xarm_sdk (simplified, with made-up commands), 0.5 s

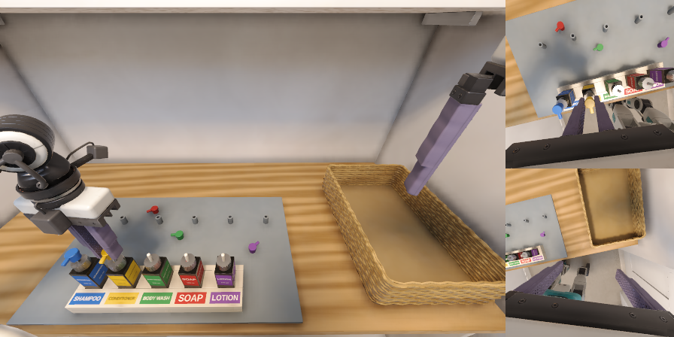R 405 -173 392, 0 0 -100, 0 -100 0, 128. L 258 391 176, 0 0 -100, 25 -97 0, 22. Base. Head 20 37. Camera 151 29 562, 75 27 -60, 34 -94 0
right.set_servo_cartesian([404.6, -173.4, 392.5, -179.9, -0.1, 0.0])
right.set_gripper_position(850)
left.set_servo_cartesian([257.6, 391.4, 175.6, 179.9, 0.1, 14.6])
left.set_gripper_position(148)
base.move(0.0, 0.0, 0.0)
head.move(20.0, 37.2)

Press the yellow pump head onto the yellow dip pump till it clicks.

right.set_servo_cartesian([404.9, -173.0, 392.5, -179.9, -0.1, 0.0])
left.set_servo_cartesian([257.7, 391.7, 154.8, 179.9, 0.3, 14.5])
left.set_gripper_position(88)
